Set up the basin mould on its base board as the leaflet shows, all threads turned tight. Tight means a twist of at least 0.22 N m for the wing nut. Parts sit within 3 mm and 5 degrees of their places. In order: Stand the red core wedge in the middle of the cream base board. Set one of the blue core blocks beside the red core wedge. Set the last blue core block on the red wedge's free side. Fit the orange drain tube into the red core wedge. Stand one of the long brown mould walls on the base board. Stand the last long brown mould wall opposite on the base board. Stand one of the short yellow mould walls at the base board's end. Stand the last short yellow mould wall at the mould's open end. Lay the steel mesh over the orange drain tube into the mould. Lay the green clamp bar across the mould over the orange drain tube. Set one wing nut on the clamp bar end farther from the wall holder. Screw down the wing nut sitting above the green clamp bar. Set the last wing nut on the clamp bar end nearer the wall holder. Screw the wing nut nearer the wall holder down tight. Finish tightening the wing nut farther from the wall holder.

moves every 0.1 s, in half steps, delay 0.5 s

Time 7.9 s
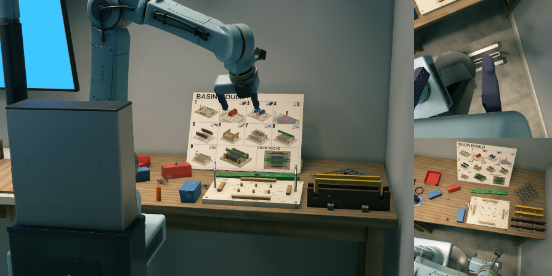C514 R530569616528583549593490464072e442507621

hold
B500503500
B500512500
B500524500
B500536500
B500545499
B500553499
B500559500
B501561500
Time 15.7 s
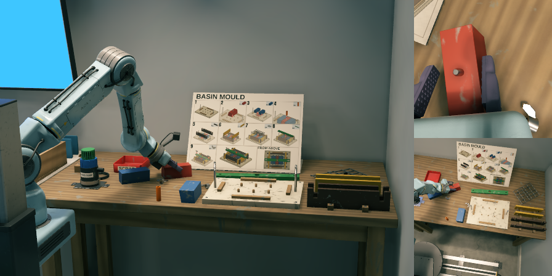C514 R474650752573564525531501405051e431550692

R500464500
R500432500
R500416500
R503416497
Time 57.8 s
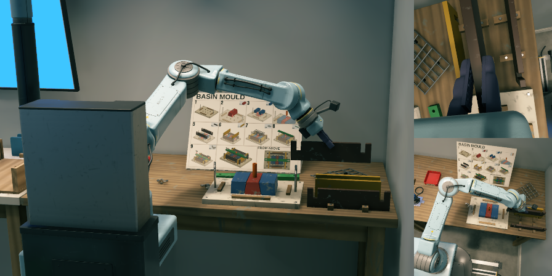C514 R588614688564575487479501402011e473564709

R409508558e408572524
R409516558e410582519
R416530552e421592513
R438552539e447592508
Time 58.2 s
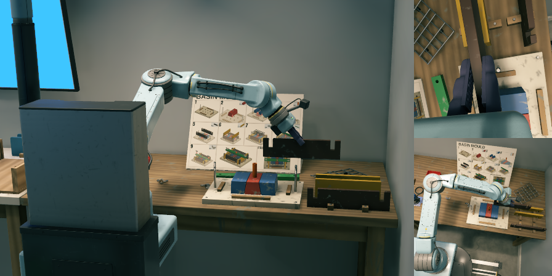C514 R568615701564575487479501402011e451575718

R461570525e464584504
R485580511
R497578503
R500552500
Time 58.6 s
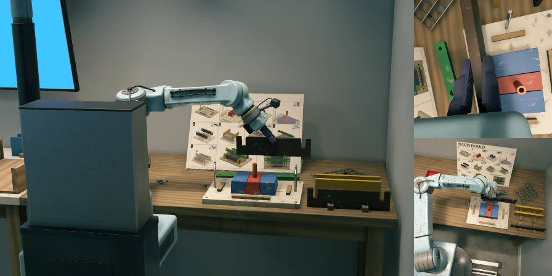C514 R548617713564575487479500402011e432592722

hold
hold
R500500500
hold
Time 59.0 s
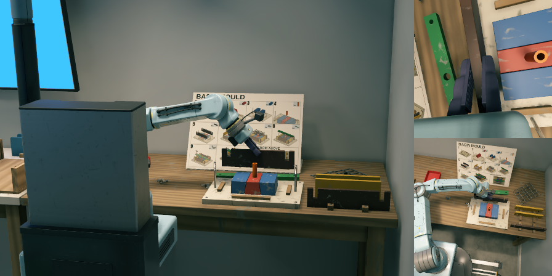C514 R540633717564575486479500402011e427608723

R500506500
R500510500
R501514498
R500516500
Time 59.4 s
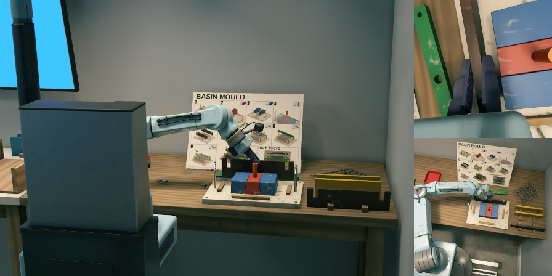C514 R540637717564575486479500402011e427610723

R501512503
R502506505
R500504504
R499506502
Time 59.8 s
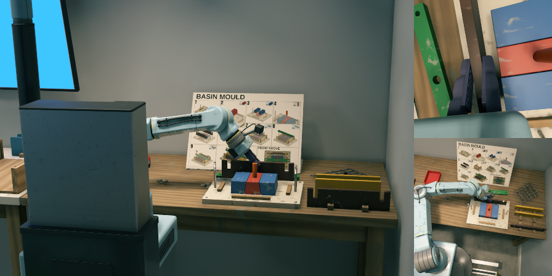C514 R540639717564575486479500402011e427611723

hold
hold
R500502500500500500510
hold
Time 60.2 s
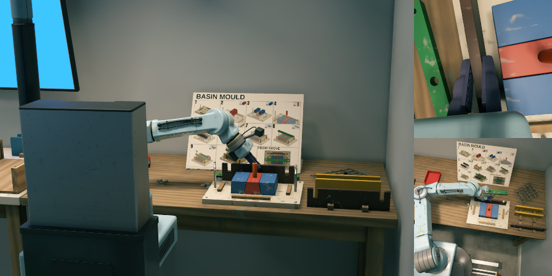C514 R541641718564575486479500402011e427613723

hold
hold
R500496500
R499474497
R498450495
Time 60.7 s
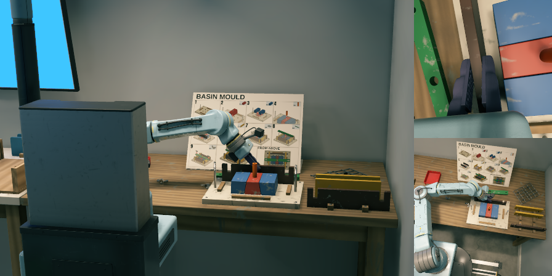C514 R541642718564575486479500402014e427613723

R504434491
R511428483
R532446459
R552470433
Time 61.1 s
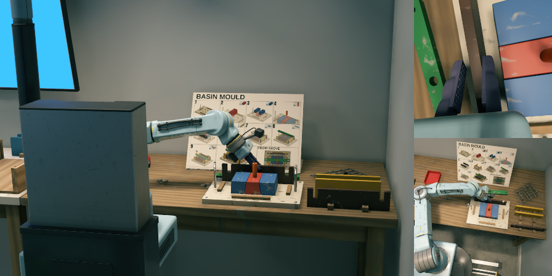C514 R541641718564575486479500402021e427612723

R565492417e570474503
R566500413500500500525e580480501
R566504413
R567504411
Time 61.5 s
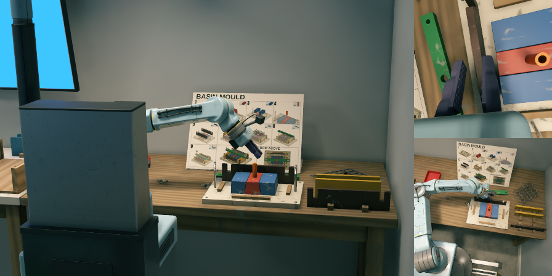C514 R542627715564575487479500402021e430600723

R566504415
R567504411499500502500
R567506411
R565508417e593492474
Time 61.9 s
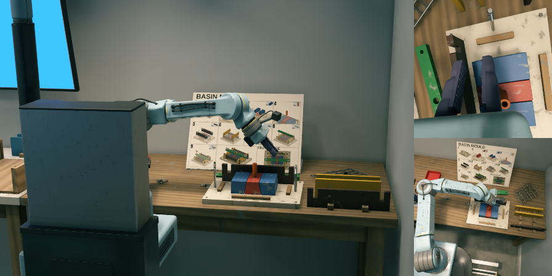C514 R556625697564575486479500402026e447594723

R557522424e586510475
R544534440
R525526467
R509510489
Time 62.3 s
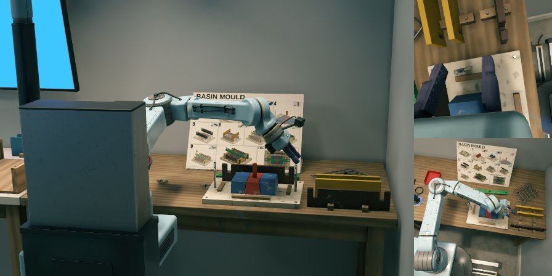C514 R571626678563576486479500402046e468588719

hold
hold
R535512504500500500478
R571522506
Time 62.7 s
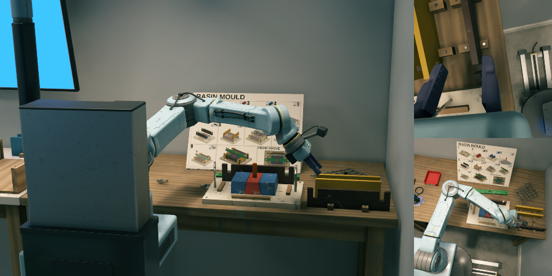C514 R582631663563576486479500402046e482591715

R586528506
R578528506e556538474
R555534503
R532542502
